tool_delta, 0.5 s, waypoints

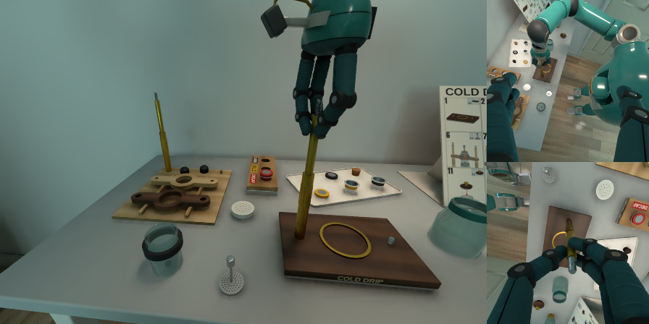R 102 64 269, 0 100 1, -19 -1 98, 0, tips 0 -9 145, 12 9 146, -12 8 146. L -125 -328 164, 69 72 -6, 9 -17 -98, 126, tips 0 75 145, 12 -74 147, -12 -74 147. Base. Head -9 24. Camera 1053, 0 41 91, 100 0 0

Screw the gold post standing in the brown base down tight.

R503502499500500625500t500507497i500495498m500495498 L500500500 B500500500
